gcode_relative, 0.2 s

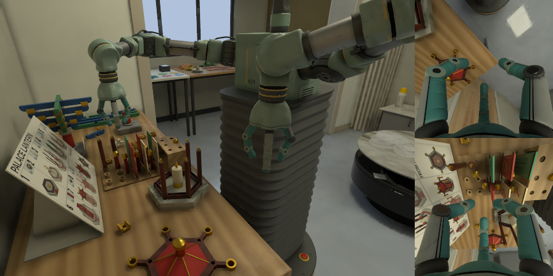R 548 -289 232, 0 1 -100, -70 71 1, 39, tips 0 -27 147, 24 14 146, -24 14 146. L 368 243 240, 0 0 -100, -92 39 0, 62, tips 0 39 147, 33 -20 147, -34 -19 147. Base. Camera 799 552 532, -57 -71 -41, -78 63 -2

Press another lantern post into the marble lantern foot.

T1 G91 G1 X4.9 Y-37.1 Z-16.4 A-0.1 B0.1 C-0.6 S38.9
T2 G91 G1 X0.0 Y0.0 Z0.0 A0.0 B0.0 C0.0 S62.1
